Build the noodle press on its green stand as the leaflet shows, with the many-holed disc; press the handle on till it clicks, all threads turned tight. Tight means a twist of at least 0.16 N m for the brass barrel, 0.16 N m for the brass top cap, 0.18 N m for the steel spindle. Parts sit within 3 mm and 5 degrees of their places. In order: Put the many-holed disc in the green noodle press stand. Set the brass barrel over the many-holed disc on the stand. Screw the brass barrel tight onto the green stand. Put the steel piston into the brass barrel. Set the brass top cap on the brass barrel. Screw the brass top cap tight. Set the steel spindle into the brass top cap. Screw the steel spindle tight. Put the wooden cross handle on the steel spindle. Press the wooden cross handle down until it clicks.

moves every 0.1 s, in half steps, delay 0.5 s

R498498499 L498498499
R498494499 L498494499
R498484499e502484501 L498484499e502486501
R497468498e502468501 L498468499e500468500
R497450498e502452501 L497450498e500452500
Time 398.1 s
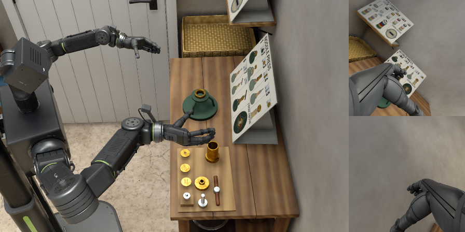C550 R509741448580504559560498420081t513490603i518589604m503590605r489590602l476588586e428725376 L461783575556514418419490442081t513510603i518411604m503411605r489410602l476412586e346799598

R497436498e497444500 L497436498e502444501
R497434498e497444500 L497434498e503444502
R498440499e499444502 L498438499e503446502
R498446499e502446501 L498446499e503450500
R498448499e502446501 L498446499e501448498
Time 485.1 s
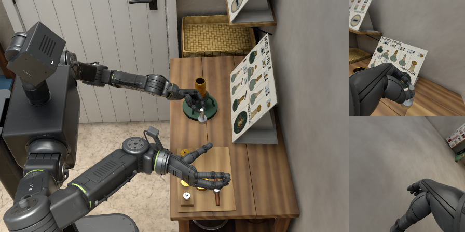C550 R516712393594504535535498406081t513490603i518589604m503590605r489590602l476588586e419696346 L512805528557563448433500426003t513472604i515452605m506462553r492464547l482465543e405796563

L498492631500478500500
L498502621500478500500
L498514604503476500500
L497524576503478500500
L496528547502482501500e500514490
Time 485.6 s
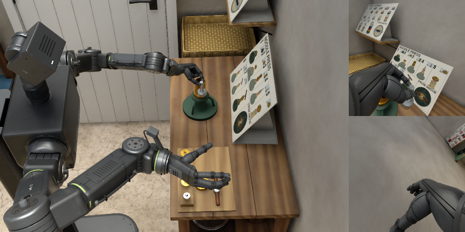C550 R516712393594504535535498406081t513490603i518589604m503590605r489590602l476588586e419696346 L513798556565563457446499416003t513473604i515452605m506462553r492464547l482465543e400786573

L497526522500486500500e501516488
L497518505500490500500t504485495e503514490
hold
hold
hold
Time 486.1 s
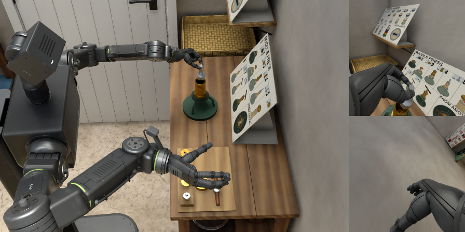C550 R516712393594504535535498406081t513490603i518589604m503590605r489590602l476588586e419696346 L513802574570563468458500409003t513473604i515452605m506462553r492464547l482465543e397784574

hold
hold
hold
hold
hold
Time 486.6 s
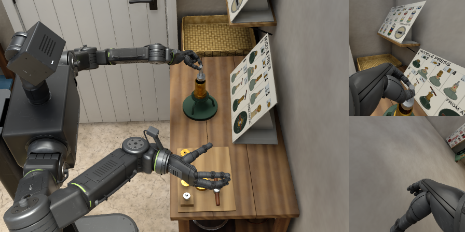C550 R516712393594504535535498406081t513490603i518589604m503590605r489590602l476588586e419696346 L513804575571563470462500408003t514473604i515452605m506462553r492464547l482465543e397786573

hold
hold
hold
L497498498
L497502498499500502500
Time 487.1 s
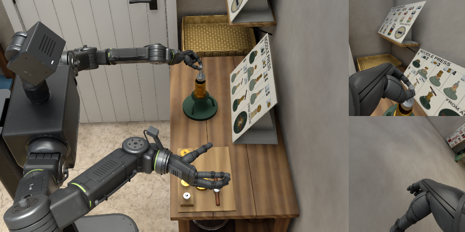C550 R516712393594504535535498406081t513490603i518589604m503590605r489590602l476588586e419696346 L513804575571563470462500408003t514473604i515452605m506462553r492464547l482465543e397786573

L497506498498500503500
L496508499497500505500
L496510499
L494510501
L496510499499500502500t504485495i500514495
L496510499
L497510498
L498510499
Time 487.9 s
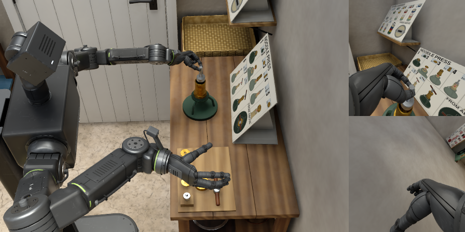C550 R516712393594504535535498406081t513490603i518589604m503590605r489590602l476588586e419696346 L513805575570565469462497408003t515473604i515452605m506462553r492464547l482465543e398786573

L498512499
L498496499t500486495
hold
Lt497487495
hold
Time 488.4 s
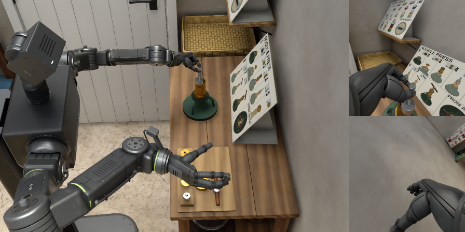C550 R516712393594504535535498406081t513490603i518589604m503590605r489590602l476588586e419696346 L512808575570565469462497408002t517472604i513452606m506462553r492464547l482465543e397787572

hold
hold
L497494498
L498490499
L498484499
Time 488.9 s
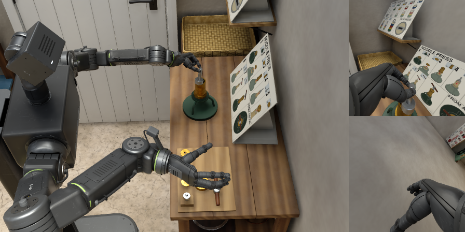C550 R516712393594504535535498406081t513490603i518589604m503590605r489590602l476588586e419696346 L512808575569565469462497408002t517471604i513451606m506462553r492464547l482465543e398787572

L497480500t500487496i503516494
L496480499
L497484498
L498490499
L498494499
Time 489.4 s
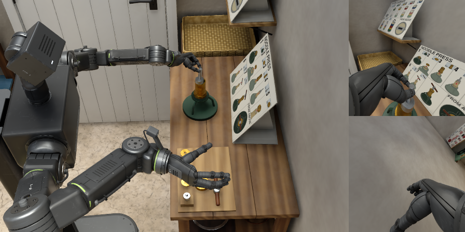C550 R516712393594504535535498406081t513490603i518589604m503590605r489590602l476588586e419696346 L512807575569565469462497408002t515471604i513451606m506462553r492464547l482465543e398787573

hold
hold
hold
hold
hold
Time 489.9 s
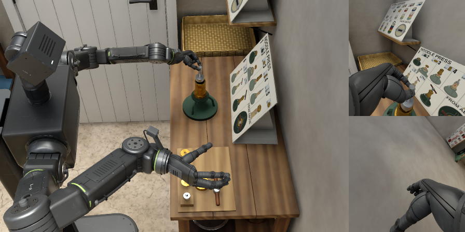C550 R516712393594504535535498406081t513490603i518589604m503590605r489590602l476588586e419696346 L512804575569565469462497408003t514472604i514452606m506462553r492464547l482465543e398786573

L497500500
L499504502
L499506502
L499508502
L497508500
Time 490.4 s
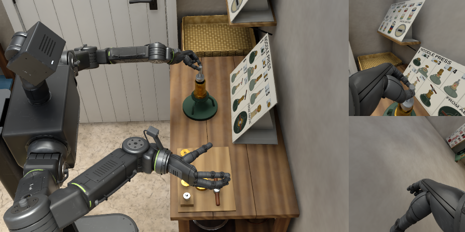C550 R516712393594504535535498406081t513490603i518589604m503590605r489590602l476588586e419696346 L512804575569565469462497408003t514472604i514452606m506462553r492464547l482465543e398786573

L497510500
L497510500
L498510499
L498510499
L497510498t500486495
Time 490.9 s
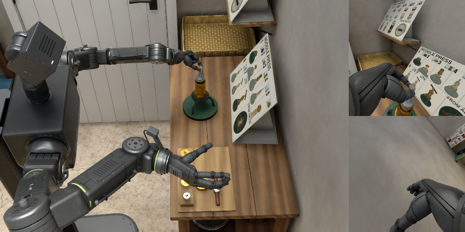C550 R516712393594504535535498406081t513490603i518589604m503590605r489590602l476588586e419696346 L513805575569565469462497408003t514472604i514452606m506462553r492464547l482465543e398786573

L496510499
L496510499
L497508500
L498504499
hold
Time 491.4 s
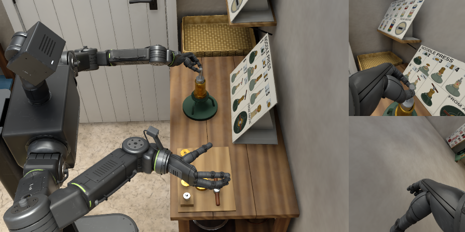C550 R516712393594504535535498406081t513490603i518589604m503590605r489590602l476588586e419696346 L513808575569565469462497408003t514472604i514452606m506462553r492464547l482465543e398787572

hold
hold
L497500500
L497504500
L496514499
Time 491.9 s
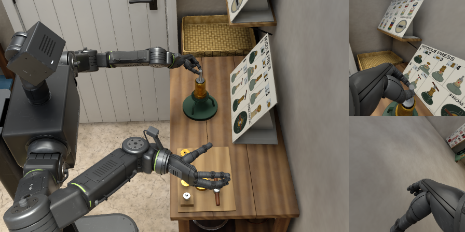C550 R516712393594504535535498406081t513490603i518589604m503590605r489590602l476588586e419696346 L512810575569565469462497408003t513472604i514452606m506462553r492464547l482465543e397788571

L497522498
L497528498
L498530499
L497532500e500508493
L497534500
L497532498
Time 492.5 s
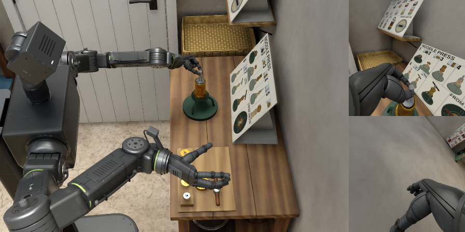C550 R516712393594504535535498406081t513490603i518589604m503590605r489590602l476588586e419696346 L512812575569565469462497408003t513472604i514452606m506462553r492464547l482465543e397789571

L497530498
L497520498
L497514500
L497506500
hold
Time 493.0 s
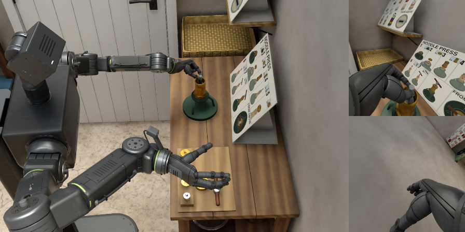C550 R516712393594504535535498406081t513490603i518589604m503590605r489590602l476588586e419696346 L512819575569565469462497408003t513472604i514452606m506462553r492464547l482465543e397792569

hold
Lt501490497i502512495
L498496499t500497499i500504499
Lt500501500i500499500
L498494499t500501500i500498500
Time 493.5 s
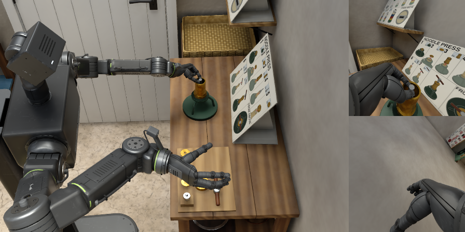C550 R516712393594504535535498406081t513490603i518589604m503590605r489590602l476588586e419696346 L512823575569565469462497408003t513472604i514452606m506462553r492464547l482465543e397793567

L497490500503504500500t500502500i500498500
L497484500504510501500t500503500i499496500
L499474502510520500500t500506500i499492500m500500502r500500501l500501502
L499462502514528500500t500506500i499492500m500501505r500500503l500501503
L500452500519536501500t500504500m500501504r500501503
L499448494520540499500m500501506r500502505l501501504
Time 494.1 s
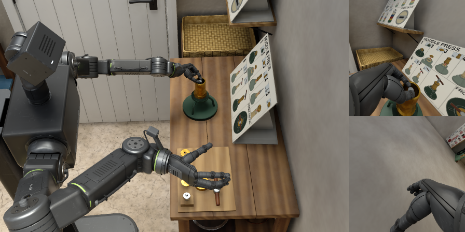C550 R516712393594504535535498406081t513490603i518589604m503590605r489590602l476588586e419696346 L512823575569565469461497408005t513474604i514450606m506462553r492464547l482465543e397793567

L499454480522544501500r500501503
L499464463523544499500m500500504r500500503l501501503
L500478438522546501500r500500502
L499492416522546501500m500500502
L499502401522546501500r500500501l500500501
